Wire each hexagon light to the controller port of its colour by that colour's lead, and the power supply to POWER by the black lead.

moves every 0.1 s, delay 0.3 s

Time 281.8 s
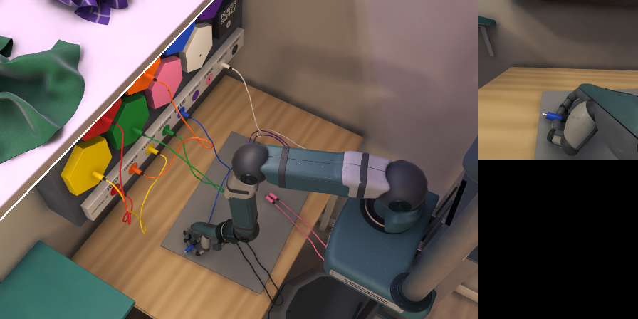C556 R465872410453579461437500577001t517534606i518558608m506543569e511745410

R526482516498505494500t502519489i503483488m500500497
R533479519499506495500t502519489i503483489m500500497
R535479520499507495500m500500497
R534479520498507495500
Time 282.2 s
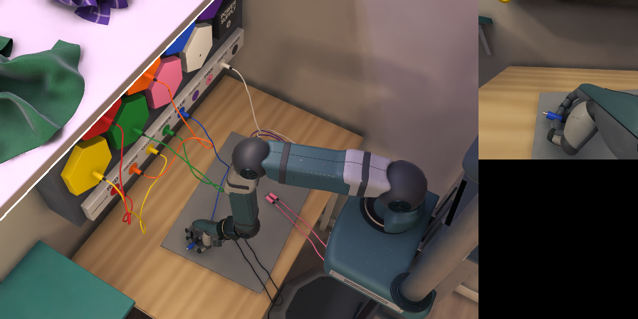C556 R468869412456581461438504579000t518535606i519556607m506544568e511739412

R534479520498508495500m500501498
R534479520498508495500
R534479521498508495500
R535478521498509496500
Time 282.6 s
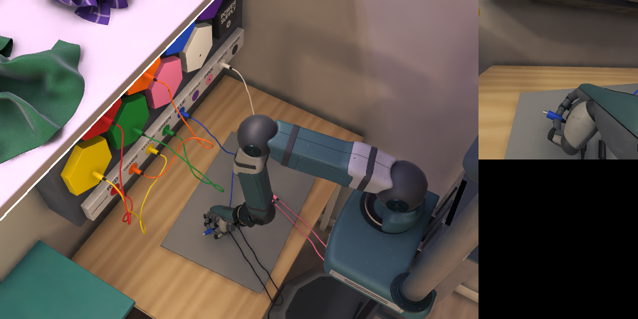C556 R483860421458583464447510584000t517535606i519556607m506544565e514727420

R535477521498510496500
R533473521497511497500
R532468522496512497500
R528462522494514497500
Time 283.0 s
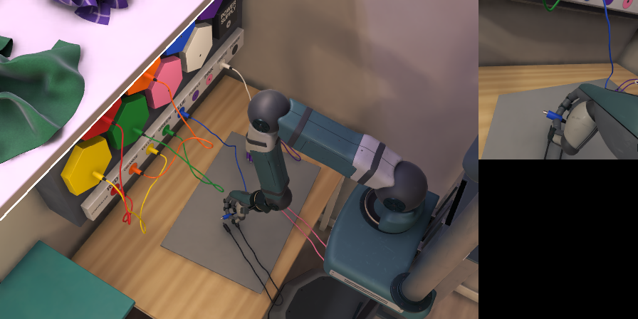C556 R496852428459585466458516589000t517535606i519556607m506545564e520716429

R522455521492515497500
R514448518491516497500
R508444516489516497500
R504442515489516497500
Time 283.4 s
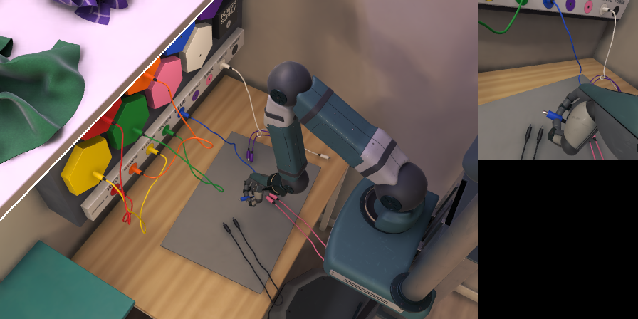C556 R511837439457585469478523595000t517535606i519556607m506545564e532700436

R502440515489517498500
R502439515490517498500
R501439515490517498500
R501440514491516498500
